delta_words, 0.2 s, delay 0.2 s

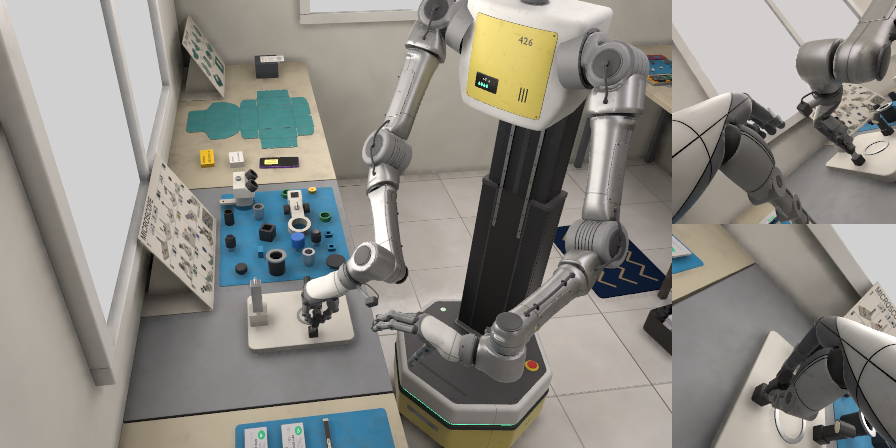R -44 1057 1046, -14 98 15, -99 -12 -12, 5, tips 16 34 134, 17 63 135, 7 49 68, -11 46 61. L 140 964 891, -69 67 27, 62 75 -25, 104, tips 9 10 133, 25 -112 135, 6 -113 135, -11 -113 131. Base. Camera 1891, 0 59 81, 100 -1 0

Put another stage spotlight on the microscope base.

R left 8 down 4 away 7 tipnear 6 tipright 9 close 5t501517495i503483494m500500500r500500500 L right 0 tipaway 0t500500500m500500500 B500500500
